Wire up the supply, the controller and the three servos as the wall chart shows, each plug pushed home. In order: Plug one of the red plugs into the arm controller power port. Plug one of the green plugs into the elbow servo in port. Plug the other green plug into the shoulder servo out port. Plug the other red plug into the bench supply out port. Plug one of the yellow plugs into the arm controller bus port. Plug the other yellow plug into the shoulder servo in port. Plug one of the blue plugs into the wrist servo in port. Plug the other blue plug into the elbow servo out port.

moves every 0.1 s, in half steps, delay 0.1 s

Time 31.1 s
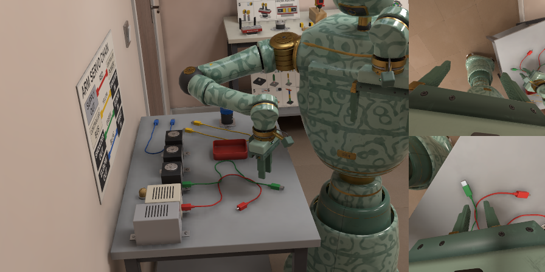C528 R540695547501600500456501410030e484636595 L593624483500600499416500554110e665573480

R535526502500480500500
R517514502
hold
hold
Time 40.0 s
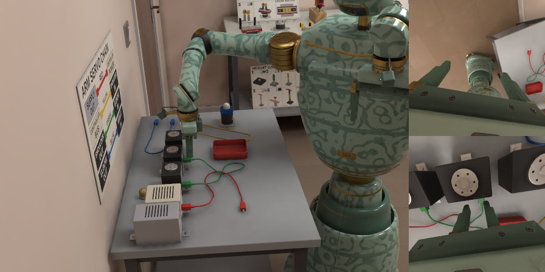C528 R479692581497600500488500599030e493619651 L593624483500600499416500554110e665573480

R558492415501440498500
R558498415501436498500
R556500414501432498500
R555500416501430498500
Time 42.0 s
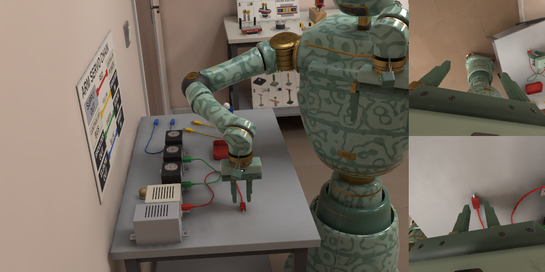C528 R517701523500600500400500497030e486636589 L593624483500600499416500554110e665573480

R503534504
R503528504500502500500
R501516503
hold
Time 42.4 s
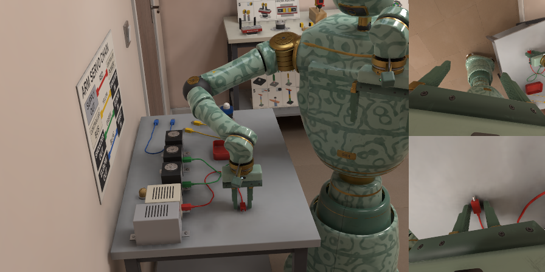C528 R517708524501600500400501499030e487640589 L593624483500600499416500554110e665573480

hold
R502498501500500500470
hold
hold
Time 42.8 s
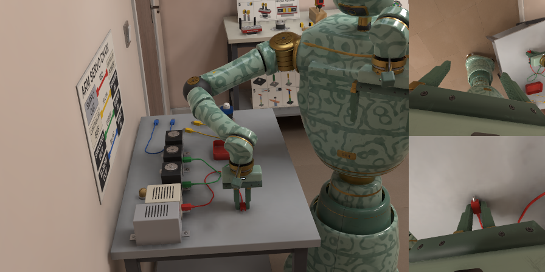C528 R517708524501600500400501499015e487640589 L593624483500600499416500554110e665573480

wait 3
R500498500
R498478499500502500500
R496454498500506500500
R488442488500528500500
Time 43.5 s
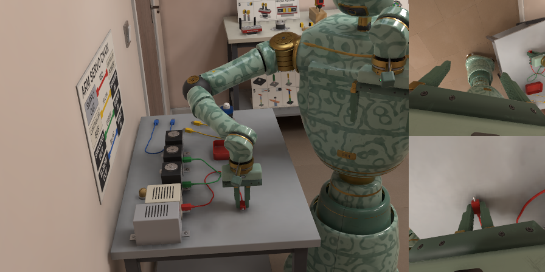C528 R517705524500600500400500500015e487639589 L593624483500600499416500554110e665573480

R474442476500554500500
R464458464500568500500
R458478459500572500500
R456492458500572500500
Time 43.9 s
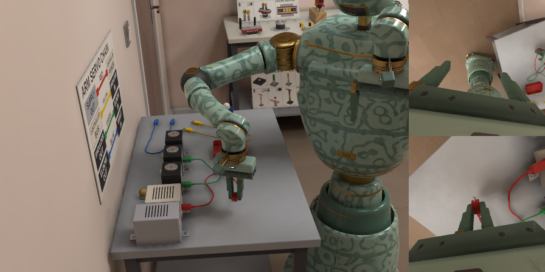C528 R511695518501600500407500538015e486632587 L593624483500600499416500554110e665573480

R457496461500572500500
R457496461499572502500
R458498459499572502500
R456500458499572502500
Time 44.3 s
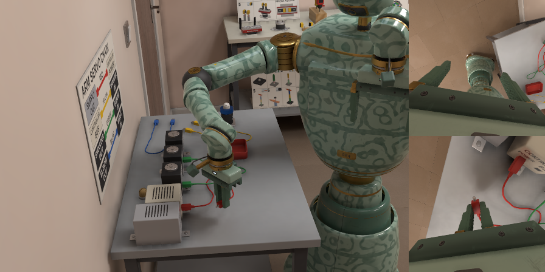C528 R501694509501600501444500583015e488629579 L593624483500600499416500554110e665573480

R452504457499572502500
R450516457497568501500
R449532459497560501500
R447536472499540502500
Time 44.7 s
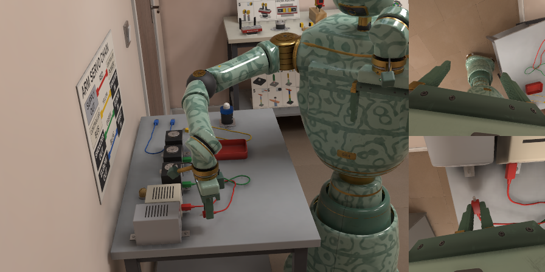C528 R492697501501600501486499599015e491629573 L593624483500600499416500554110e665573480

R451528487
R468516498
hold
R499500502
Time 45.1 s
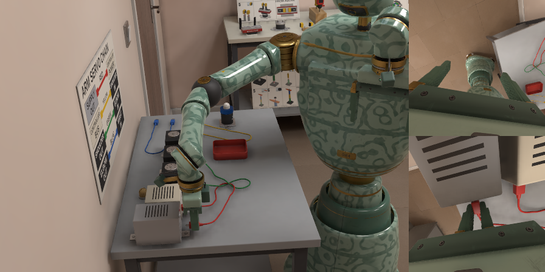C528 R483702498501600500498500600015e495633568 L593624483500600499416500554110e665573480

hold
hold
R497500501499500502500
R492500503499500506500
R489500504
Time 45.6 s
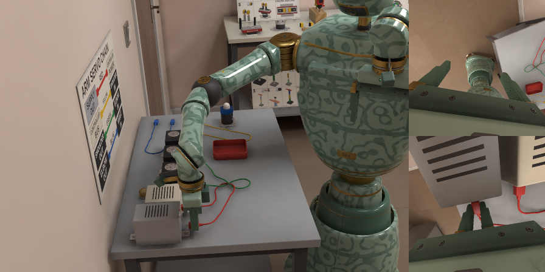C528 R483702498500600500497500600015e494633568 L593624483500600499416500554110e665573480

R488498501
R488498501
R489500499
R488500501
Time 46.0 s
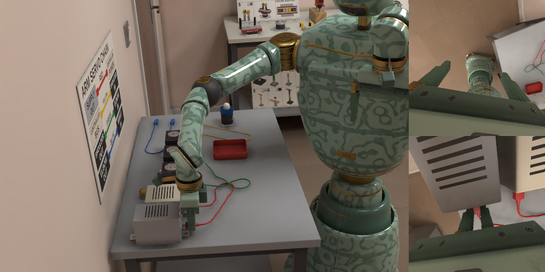C528 R481702498498600500497500600015e494633568 L593624483500600499416500554110e665573480

R488498501
R486498502
R484498501
R481500502
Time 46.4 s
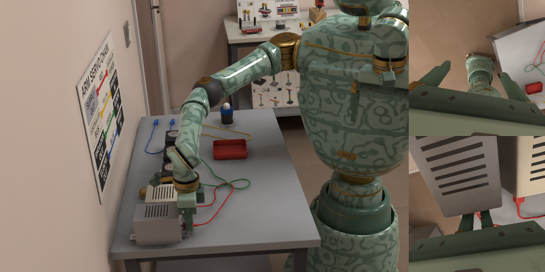C528 R479702498499600500497500600015e495633567 L593624483500600499416500554110e665573480

R478500500
R475500501
R477500502
R472500502
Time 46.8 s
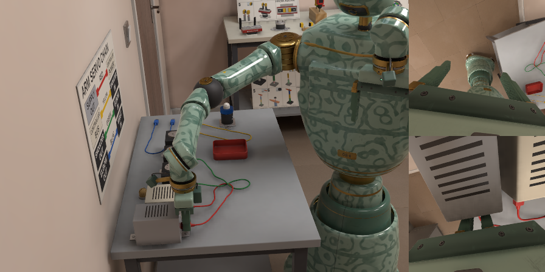C528 R478702498500600500497500600015e495633567 L593624483500600499416500554110e665573480

R468500502
R497502501500500504500
hold
hold
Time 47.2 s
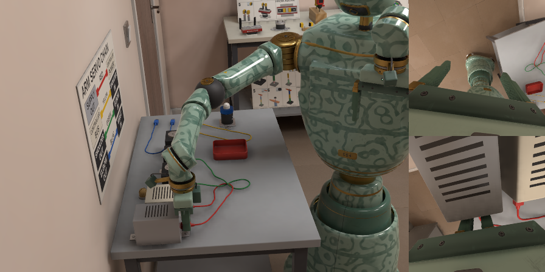C528 R478702498499600500497500600015e495633567 L593624482500600499416500554110e665573480

R495500502
hold
hold
R496500503498502504500
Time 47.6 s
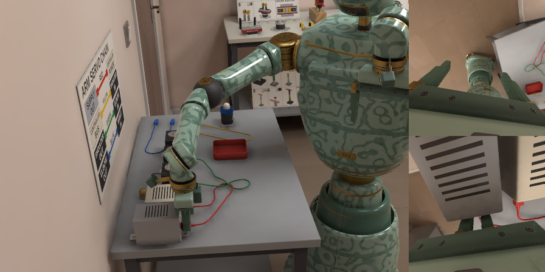C528 R478702498500600500497500600015e495633567 L593624483500600499416500554110e665573480

hold
R499500502
hold
hold
R499500502502500501515
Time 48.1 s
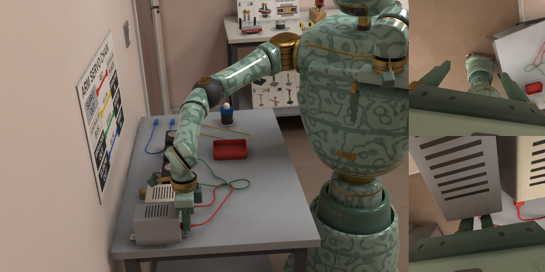C528 R478702498498600500498500600015e495633568 L593624483500600499416500554110e665573480

hold
hold
hold
R502482501
R503458504
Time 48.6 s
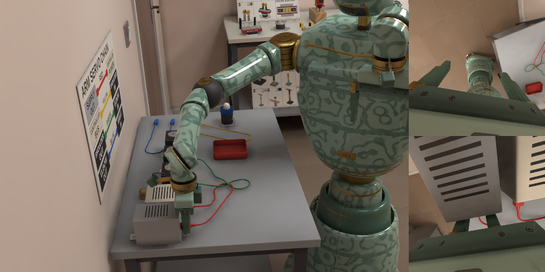C528 R478702498498600500498500600030e495633568 L593624483500600499416500554110e665573480

R505430513
R503412530498504499500
R501416556498506499500
R499438584501508498500
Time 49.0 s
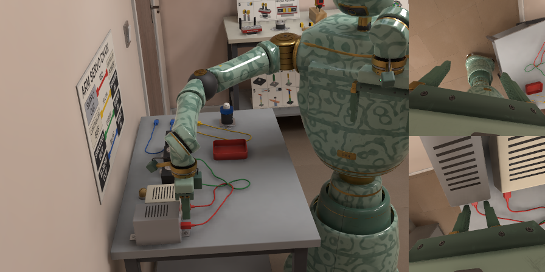C528 R478690501498600500498500600030e491627573 L593624482500600500416500554110e665573480

R498464604501508498500
R496484612501508498500
R497496615503510499500
R498500613504510497500
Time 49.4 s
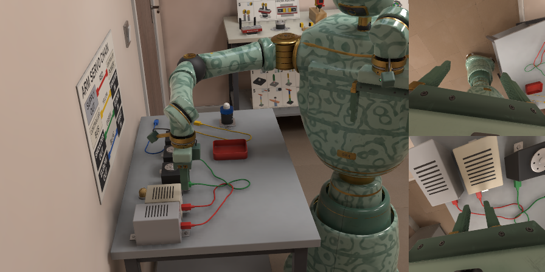C528 R477681523497600499505501600030e482621599 L593624483500600500416500554110e665573480

R499500615502510496500
R499500615501510498500
R497500615501512498500
R497502615502512496500
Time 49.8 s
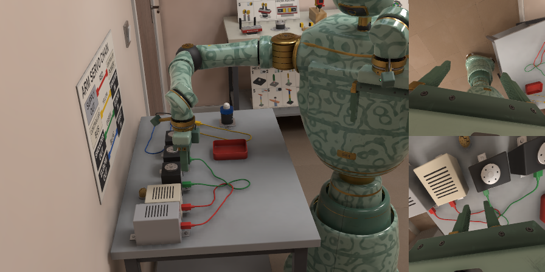C528 R477681544498600499511501599030e481620617 L593624483500600500416500554110e665573480

R498502617504512497500
R498500617503510499500
R498500617501510498500
R497500615501512498500
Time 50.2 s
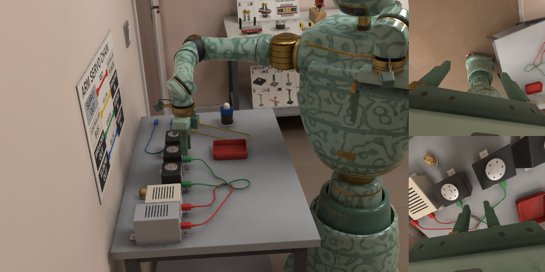C528 R476681570498600500520501598030e490619645 L593624483500600500416500554110e665573480

R496500616501512498500
R496500616501512498500e565500590
R499500615501512498500
R500502614501512498500
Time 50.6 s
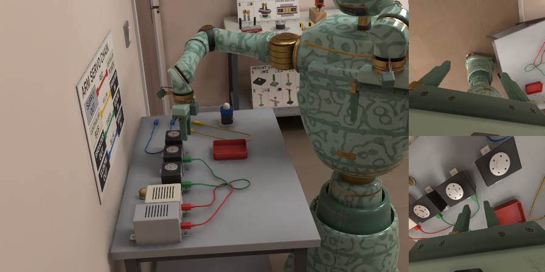C528 R475681594499600499528501596030e504618664 L593624483500600500416500554110e665572480

R497500615503510499500
R497500615503510499500e581500562
R498500613500510500500e581506553
R498502613500510500500e580508546
